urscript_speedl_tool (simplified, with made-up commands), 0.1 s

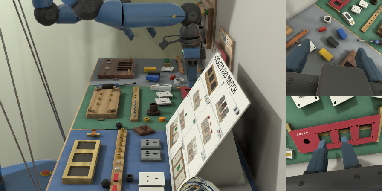R 164 445 1379, 8 100 0, -1 1 100, 30. L -2 358 1722, 44 57 -69, -84 0 -53, 94. Base. Camera 510, 0 34 94, 100 -1 0

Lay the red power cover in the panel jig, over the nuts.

right: speedl(in_tool([0.000, 0.001, 0.071, 0.00, 0.00, 0.00]), a=5)
right: rq_move(174)
left: speedl(in_tool([0.000, 0.000, 0.000, 0.00, 0.00, 0.00]), a=5)
left: rq_move(0)
set_base([0.000, 0.000, 0.00])
